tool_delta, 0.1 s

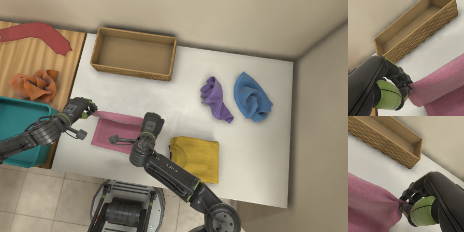R -101 792 120, -5 99 10, 25 -8 96, 0, tips 17 48 121, 22 61 126, 3 53 124, -12 50 121, -27 52 109. L -343 780 169, 9 99 5, -24 8 -97, 0, tips 17 -50 120, 23 -60 127, 5 -54 124, -12 -49 122, -27 -51 109. Base. Camera 897, 0 98 19, 100 0 0

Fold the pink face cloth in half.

R501508497501500500500t505536475i498468485m502489494r500500500l500500500 L499493498500499500500t505468476i496532485m500512493r500500500l500500500 B500500500
